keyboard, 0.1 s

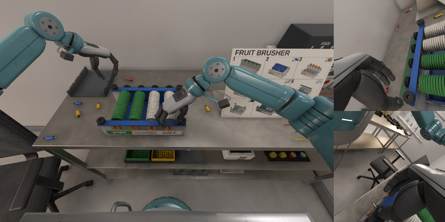R 15 383 254, -11 99 -3, -95 -12 -29, 31, tips 18 26 124, 23 72 125, 6 72 125. L -245 324 458, 0 100 1, -71 1 -70, 36, tips 15 -21 124, 24 -72 125, 7 -72 125. Base. Head 0 52. Camera 1359, 0 78 62, 100 0 0

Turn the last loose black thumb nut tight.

R> d4 w6
